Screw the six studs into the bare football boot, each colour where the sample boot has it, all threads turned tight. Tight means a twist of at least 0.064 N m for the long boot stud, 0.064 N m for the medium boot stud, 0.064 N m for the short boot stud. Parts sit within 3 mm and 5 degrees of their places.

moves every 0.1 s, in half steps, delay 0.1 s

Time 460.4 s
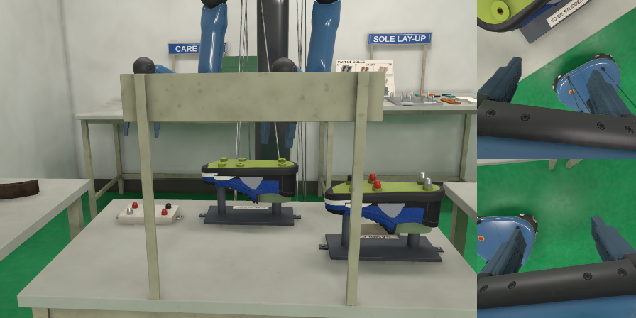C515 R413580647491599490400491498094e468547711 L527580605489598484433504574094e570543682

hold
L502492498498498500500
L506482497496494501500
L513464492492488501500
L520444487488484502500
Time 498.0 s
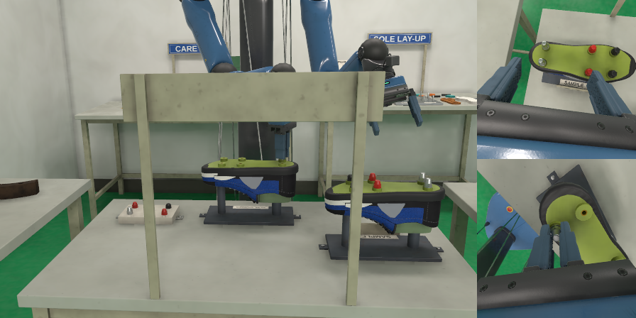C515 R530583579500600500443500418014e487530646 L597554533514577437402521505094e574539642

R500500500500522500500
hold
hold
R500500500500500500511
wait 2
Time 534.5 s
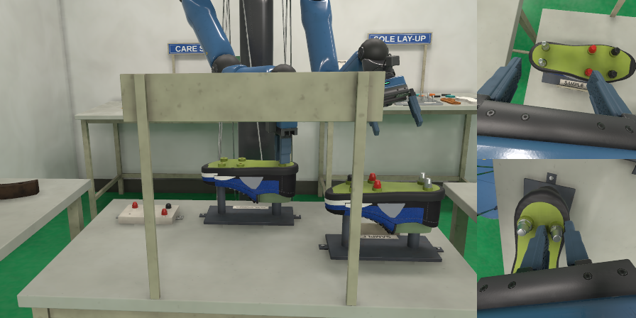C515 R529583568500600500539500408025e489523638 L597554533514577437402521505094e574539642

R500500502500394500500
R498500502500394500500
R498500500500394500500
R500500500500394500500
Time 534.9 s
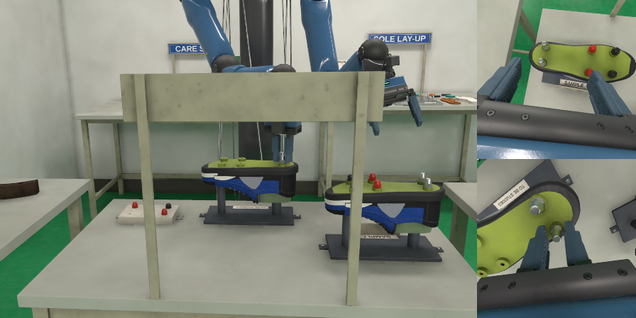C515 R529583568500600500593500464025e489523638 L597554533514577437402521505094e574539642

R500500500500396500500
R500498500500396500500
R500498500500394500500
R500500500500394500500
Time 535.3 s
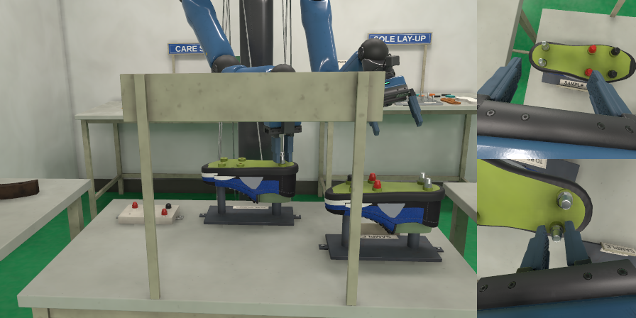C515 R529583568500600500591500542025e489523638 L597554533514577437402521505094e574539642

R500500500500394502500
R500498500500394502500
R500498502500394500500
R500500502500394500500
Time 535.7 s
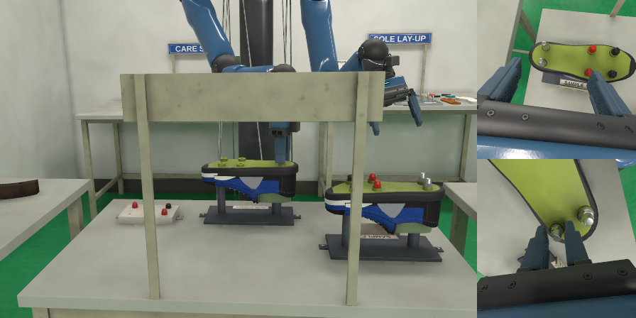C515 R529583568500600500532500595025e489523638 L597554533514577437402521505094e574539642

R500500500500394500500
R500500500500394500500
R498500500500394500500
R500500500500394500500
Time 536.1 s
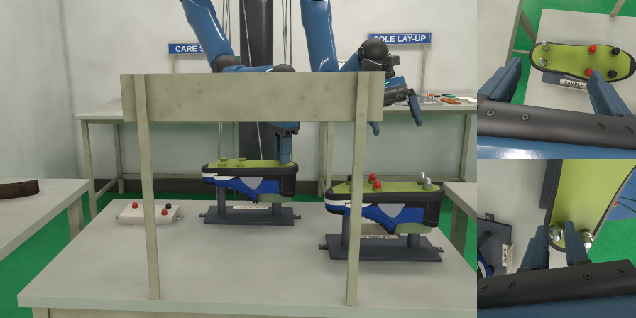C515 R529583568500600500454500589025e489523638 L597554533514577437402521505094e574539642

R500498500500394500500
R500498500500400500500
R500500502500438500500
hold
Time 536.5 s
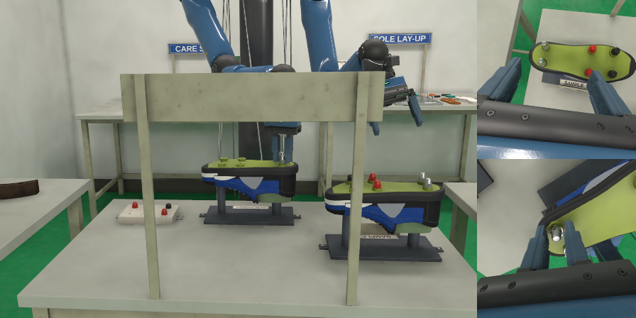C515 R529583568500600500406500535025e489523638 L597554533514577437402521505094e574539642

hold
hold
R500498500500500500484
hold
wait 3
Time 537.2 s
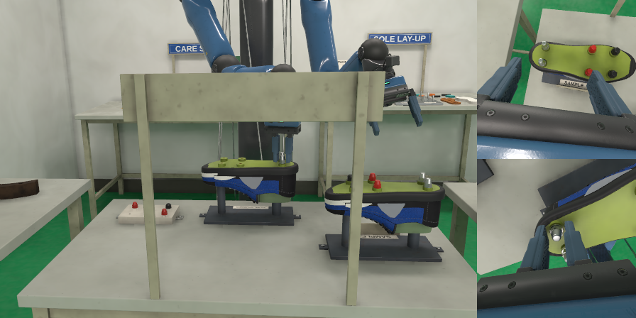C515 R529583568500600500405500531025e489523638 L597554533514577437402521505094e574539642

hold
hold
R500500500500500500494
R500500500500524500500
R500500500500566500500
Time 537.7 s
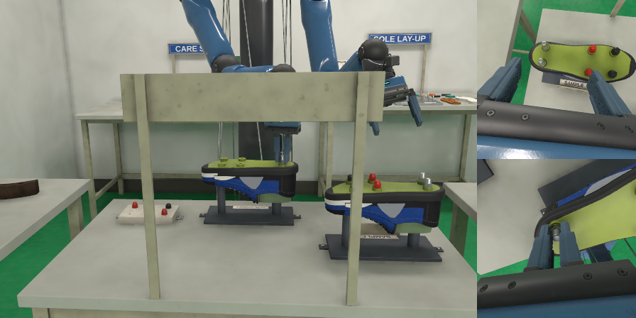C515 R529583568500600500406500533014e489523638 L597554533514577437402521505094e574539642

R498500500500596500500
R498500500500606500500
R498500500500606502500
R498500500500606500500
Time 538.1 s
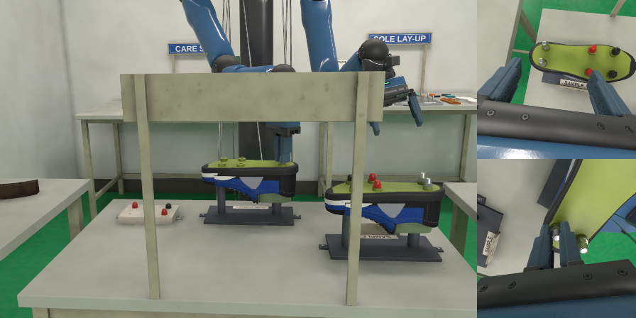C515 R529583568500600500450500587014e489523638 L597554533514577437402521505094e574539642

R498500500500606500500
R498500500500606500500
R498500500500606500500
R498500500500606500500
